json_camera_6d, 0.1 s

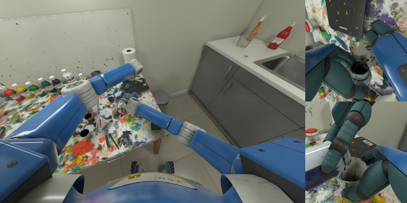R -178 -15 767, -57 23 79, 47 -70 54, 53, tips 15 13 125, 21 82 126, 4 80 126. L -218 -48 705, -48 88 3, 36 23 -90, 46, tips 15 -14 125, 21 -75 125, 4 -76 126. Base. Head 0 52. Camera 651, 0 -61 -79
{"right": {"position": [-0.178, -0.015, 0.767], "rotation": [-0.677, -0.676, -0.291, 0.465, -0.700, 0.542], "gripper": 0.053, "thumb": [0.015, 0.013, 0.125], "index": [0.021, 0.082, 0.126], "middle": [0.004, 0.080, 0.126]}, "left": {"position": [-0.218, -0.048, 0.705], "rotation": [0.800, 0.423, 0.425, 0.360, 0.229, -0.905], "gripper": 0.046, "thumb": [0.015, -0.014, 0.125], "index": [0.021, -0.075, 0.125], "middle": [0.004, -0.076, 0.126]}, "base": [0.000, 0.000, 0.000], "head": [-0.002, 0.906]}

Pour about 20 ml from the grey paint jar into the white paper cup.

{"right": {"position": [-0.178, -0.015, 0.767], "rotation": [-0.678, -0.675, -0.291, 0.465, -0.700, 0.541], "gripper": 0.050, "thumb": [0.016, 0.015, 0.125], "index": [0.021, 0.080, 0.126], "middle": [0.004, 0.079, 0.126]}, "left": {"position": [-0.221, -0.046, 0.706], "rotation": [0.875, 0.322, 0.362, 0.282, 0.269, -0.921], "gripper": 0.032, "thumb": [0.016, -0.025, 0.123], "index": [0.020, -0.069, 0.125], "middle": [0.004, -0.072, 0.125]}, "base": [0.000, 0.000, 0.000], "head": [-0.003, 0.907]}
